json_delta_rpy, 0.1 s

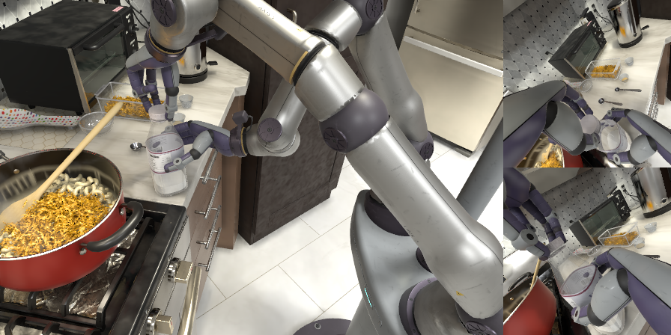R 591 -101 89, 82 46 -35, 49 -87 1, 61, tips 17 14 137, 26 91 138, 5 91 138, -15 90 134. L 591 -109 200, -1 4 -100, -72 70 4, 34, tips 17 -25 137, 25 -74 138, 6 -76 138, -11 -27 71. Camera 432 522 579, -3 -77 -64, -100 0 6

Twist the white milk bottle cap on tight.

{"right": {"grip": 0.43}, "left": {"position": {"x": -0.4, "y": 0.1, "z": 0.1}, "grip": 0.18}}
